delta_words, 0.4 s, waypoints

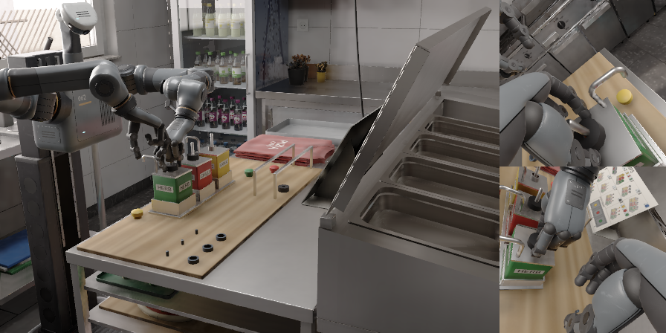R -277 416 1427, -3 100 -1, 88 3 48, 36, tips 17 21 124, 26 73 125, 6 73 125, -13 40 66. L -234 494 1557, 0 100 2, 46 -2 89, 23, tips 15 -19 123, 26 -71 125, 6 -45 64, -14 -43 56. Base. Camera 649, -1 31 95, 100 2 0

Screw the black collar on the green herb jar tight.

R left 1 up 1 tipaway 0 open 1t500501500i500500500m500500500r500500500 L left 1 up 1 away 2 tipnear 1 ccw 44 tipright 1 open 4t501502500i500497500m500500501r500500501 B500500500
